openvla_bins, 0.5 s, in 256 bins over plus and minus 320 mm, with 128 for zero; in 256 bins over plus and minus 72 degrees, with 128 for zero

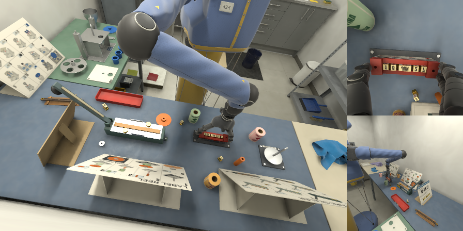R 233 112 891, -12 58 81, 98 18 2, 152, tips 0 -95 175, 15 92 177, -15 92 177. Base. Camera 825, 11 -56 -82

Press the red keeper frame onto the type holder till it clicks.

128 129 129 128 128 128 251 128 128 128 128 127 128 128 128 128 128 128 128
